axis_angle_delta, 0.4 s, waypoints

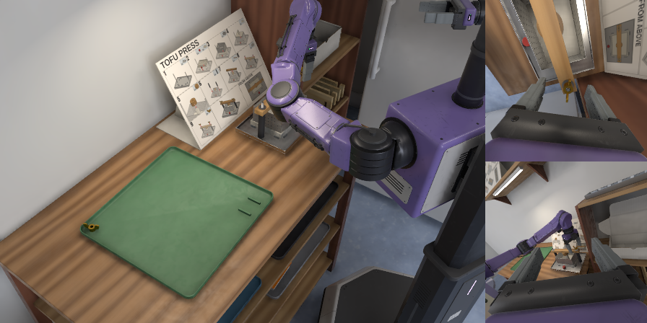R 404 -208 378, 60 80 -7, 78 -60 -18, 94. L 602 75 152, 0 0 -100, 100 -2 0, 76. Base. Camera -496 880 1055, 63 -34 -70, -47 -88 0

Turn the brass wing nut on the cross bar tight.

right position: 0.0 0.0 0.0
left position: -3.0 -2.6 0.0; rotation: 0.01 0.00 1.00 3.6
base: 0.0 0.0 0.0
